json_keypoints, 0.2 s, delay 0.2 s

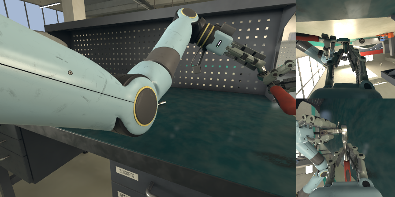R 626 -69 137, 24 81 -53, 21 -58 -79, 7. L 674 -47 184, 17 -87 -46, 98 11 16, 12. Head 26 16. Camera 167 41 202, 87 42 -27, 44 -90 0
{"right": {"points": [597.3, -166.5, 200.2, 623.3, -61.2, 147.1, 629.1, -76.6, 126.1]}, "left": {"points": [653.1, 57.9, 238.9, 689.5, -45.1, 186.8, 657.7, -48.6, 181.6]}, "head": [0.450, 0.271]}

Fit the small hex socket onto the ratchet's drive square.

{"right": {"points": [597.1, -166.5, 200.2, 623.8, -63.1, 144.5, 628.1, -74.7, 128.7]}, "left": {"points": [647.3, 61.0, 228.0, 682.6, -45.7, 184.8, 663.3, -48.5, 180.5]}}
